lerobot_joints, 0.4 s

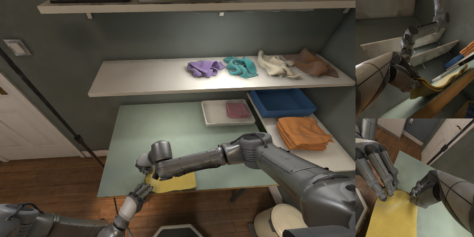R joints 47 17 -91 96 31 -50 30, 436 122 861, -4 -13 -99, 31 94 -14, 5, tips 18 47 134, 25 63 137, 7 73 134, -11 62 131. L joints 21 39 -104 72 -107 -85 155, 354 118 863, 75 -52 -41, -33 23 -91, 1, tips 16 -37 135, 25 -54 136, 7 -55 137, -11 -51 131. Torso joints 928. Base. Camera 132 -3 1623, 65 -4 -76, -6 -100 0
{"right_j1.pos": 46.9, "right_j2.pos": 17.3, "right_j3.pos": -90.8, "right_j4.pos": 96.0, "right_j5.pos": 30.9, "right_j6.pos": -50.1, "right_j7.pos": 29.7, "right_grip.pos": 5, "right_thumb_x.pos": 17.9, "right_thumb_y.pos": 46.6, "right_thumb_z.pos": 133.7, "right_index_x.pos": 25.3, "right_index_y.pos": 62.7, "right_index_z.pos": 136.9, "right_middle_x.pos": 6.6, "right_middle_y.pos": 72.9, "right_middle_z.pos": 134.4, "right_ring_x.pos": -11.2, "right_ring_y.pos": 61.5, "right_ring_z.pos": 131.4, "left_j1.pos": 20.5, "left_j2.pos": 39.0, "left_j3.pos": -104.3, "left_j4.pos": 72.2, "left_j5.pos": -106.6, "left_j6.pos": -84.8, "left_j7.pos": 155.0, "left_grip.pos": 1, "left_thumb_x.pos": 16.2, "left_thumb_y.pos": -37.2, "left_thumb_z.pos": 135.4, "left_index_x.pos": 25.2, "left_index_y.pos": -54.1, "left_index_z.pos": 135.7, "left_middle_x.pos": 7.3, "left_middle_y.pos": -55.4, "left_middle_z.pos": 136.7, "left_ring_x.pos": -11.3, "left_ring_y.pos": -51.2, "left_ring_z.pos": 131.4, "t1.pos": 927.8, "forward.pos": 0.0, "left.pos": 0.0, "turn_left.pos": 0.0}

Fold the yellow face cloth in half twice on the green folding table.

{"right_j1.pos": 46.9, "right_j2.pos": 17.2, "right_j3.pos": -90.8, "right_j4.pos": 95.8, "right_j5.pos": 30.9, "right_j6.pos": -50.0, "right_j7.pos": 29.6, "right_grip.pos": 0, "right_thumb_x.pos": 18.8, "right_thumb_y.pos": 58.9, "right_thumb_z.pos": 128.8, "right_index_x.pos": 22.8, "right_index_y.pos": 48.7, "right_index_z.pos": 131.9, "right_middle_x.pos": 6.6, "right_middle_y.pos": 73.3, "right_middle_z.pos": 134.3, "right_ring_x.pos": -11.2, "right_ring_y.pos": 61.4, "right_ring_z.pos": 131.4, "left_j1.pos": 11.9, "left_j2.pos": 40.5, "left_j3.pos": -88.1, "left_j4.pos": 73.2, "left_j5.pos": -118.7, "left_j6.pos": -75.6, "left_j7.pos": 158.4, "left_grip.pos": 0, "left_thumb_x.pos": 18.2, "left_thumb_y.pos": -58.2, "left_thumb_z.pos": 129.4, "left_index_x.pos": 22.7, "left_index_y.pos": -44.2, "left_index_z.pos": 132.1, "left_middle_x.pos": 6.2, "left_middle_y.pos": -49.2, "left_middle_z.pos": 133.8, "left_ring_x.pos": -11.3, "left_ring_y.pos": -51.8, "left_ring_z.pos": 131.4, "t1.pos": 928.7, "forward.pos": -0.2, "left.pos": 0.0, "turn_left.pos": 0.0}
